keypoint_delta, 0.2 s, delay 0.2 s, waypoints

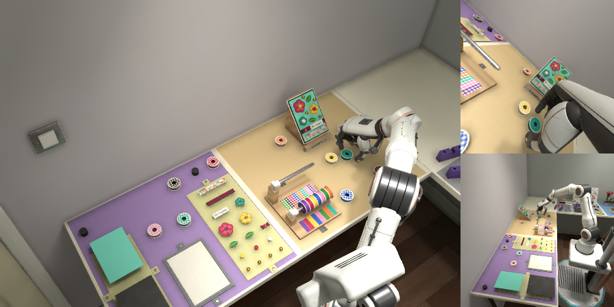R 431 1277 1074, 1 100 5, -67 -3 75, 32, tips 21 30 176, 22 104 178, 9 62 105, -14 57 93, -30 55 84. Base. Camera 2147, 0 77 64, 100 0 0

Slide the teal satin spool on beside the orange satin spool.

R487507502526495531530495523t500500500i500500500m500501500r500501499l500500500 B500500500
